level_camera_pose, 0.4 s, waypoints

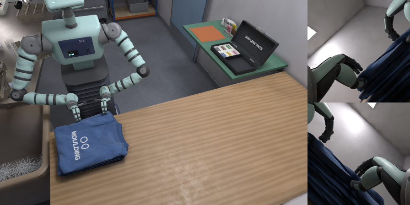R -401 899 642, 43 38 -82, 17 -93 -33, 22, tips 13 22 104, 18 57 105, 3 57 105. L -262 897 693, 19 37 -91, -8 93 36, 22, tips 13 -22 104, 18 -57 105, 4 -57 105. Base. Camera 985, 2 75 66, 100 -3 0
R400725410543538418517407467022t500500500i500500500m500500500 L435724423519537409492593536022t500500500i500500500m500500500 B500500500

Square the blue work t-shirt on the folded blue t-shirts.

R394722418539555426525416451022 L432722433519554418488584552023i500499500
